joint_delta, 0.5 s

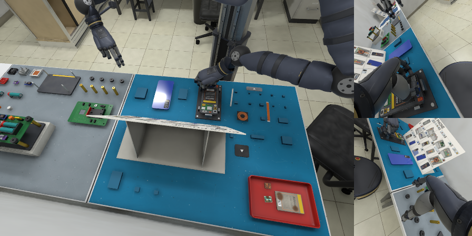R joints -17 53 2 107 85 -69 -69, 353 -331 113, 0 1 -100, 29 96 1, 94, tips 15 -8 124, 24 101 126, 6 102 125, -10 40 66, -21 39 60. L joints 19 47 -100 124 161 49 -124, 175 61 24, -1 -2 -100, -59 81 -1, 8, tips 18 -30 107, 18 -62 108, 6 -45 63, -10 -43 56, -22 -42 50. Torso joints 844. Base. Camera 633 324 649, -34 -36 -87, -65 76 -5

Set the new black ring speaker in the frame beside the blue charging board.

R500500500499500500500501t500499500i500500500r500500500l500500500 L500499500499501500500499t500501500i500499500m500500500r500500500l501500500 B500500500
